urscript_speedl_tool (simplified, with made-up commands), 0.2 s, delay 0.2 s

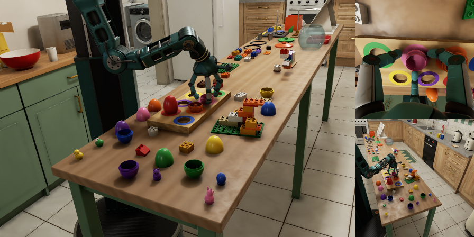R 77 441 1151, 0 100 0, -84 0 -54, 65, tips 0 -40 152, 36 21 152, -35 20 153. Base. Camera 487, -3 41 91, 100 8 0

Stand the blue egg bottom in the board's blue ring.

speedl(in_tool([0.008, 0.073, -0.101, 0.00, 0.00, 0.08]), a=5)
rq_move(120)
set_thumb([0.000, -0.029, 0.000])
set_index([0.026, 0.019, 0.000])
set_middle([-0.022, 0.015, 0.000])
set_base([0.000, 0.000, 0.00])
